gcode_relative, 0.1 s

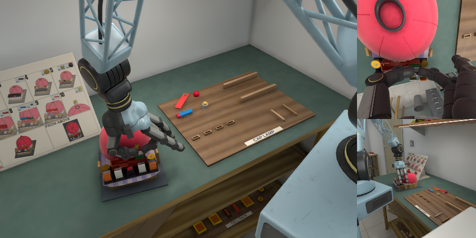R 551 198 94, -6 -12 -99, -49 -86 13, 7, tips 0 -16 158, 30 95 176, 0 14 160, -30 108 170. Camera 77 481 656, 56 -52 -64, -71 -70 -6

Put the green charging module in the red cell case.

G91 G1 X0.0 Y-0.8 Z-0.8 A0.0 B0.0 C0.0 S0.0
